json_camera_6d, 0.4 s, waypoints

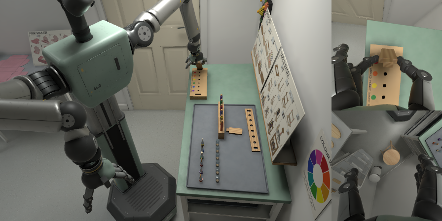R -179 251 763, 12 70 70, 71 -55 43, 126, tips 0 -75 145, 23 74 147, 0 74 147, -23 74 147. L 230 -332 1730, 25 28 93, 97 -6 -24, 36, tips 0 30 145, 23 -85 142, 0 -23 146, -23 -85 142. Base. Camera 1114, -12 -70 -70
{"right": {"position": [-0.179, 0.251, 0.763], "rotation": [-0.691, -0.451, 0.566, 0.713, -0.553, 0.430], "gripper": 0.126, "thumb": [0.000, -0.075, 0.145], "index": [0.023, 0.074, 0.147], "middle": [0.000, 0.074, 0.147], "ring": [-0.023, 0.074, 0.147]}, "left": {"position": [0.230, -0.332, 1.730], "rotation": [0.016, -0.957, 0.288, 0.969, -0.057, -0.241], "gripper": 0.036, "thumb": [0.000, 0.030, 0.145], "index": [0.023, -0.085, 0.142], "middle": [0.000, -0.023, 0.146], "ring": [-0.023, -0.085, 0.142]}, "base": [0.000, 0.000, 0.000]}

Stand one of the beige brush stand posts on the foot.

{"right": {"position": [-0.179, 0.251, 0.763], "rotation": [-0.691, -0.451, 0.566, 0.713, -0.553, 0.430], "gripper": 0.126, "thumb": [0.000, -0.075, 0.145], "index": [0.023, 0.074, 0.147], "middle": [0.000, 0.074, 0.147], "ring": [-0.023, 0.074, 0.147]}, "left": {"position": [0.227, -0.331, 1.731], "rotation": [0.030, -0.933, 0.358, 0.970, -0.059, -0.234], "gripper": 0.021, "thumb": [0.000, 0.026, 0.144], "index": [0.023, -0.086, 0.141], "middle": [0.000, -0.017, 0.144], "ring": [-0.023, -0.086, 0.141]}, "base": [0.000, 0.000, 0.000]}
